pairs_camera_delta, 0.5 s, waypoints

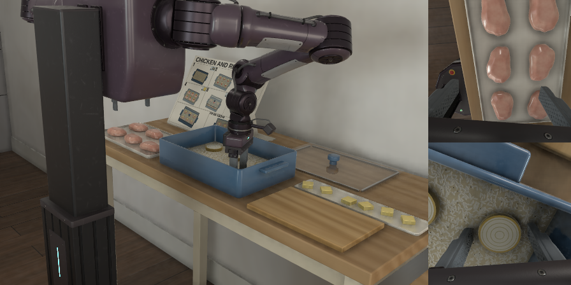R 69 85 1398, -2 95 32, -37 29 -89, 74. L -288 -132 1713, -2 95 32, 84 -16 52, 110. Base. Camera 560, 2 -95 -31

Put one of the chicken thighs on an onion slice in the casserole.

R: position x=+34 y=-65 z=-34 rotation rx=-0.6 ry=+4.8 rz=+1.6 grip=-30 | L: position x=+82 y=+35 z=-1 rotation rx=-0.1 ry=-2.4 rz=-0.3 grip=-34 | base forward=+0 left=+0 turn_left=+0.0
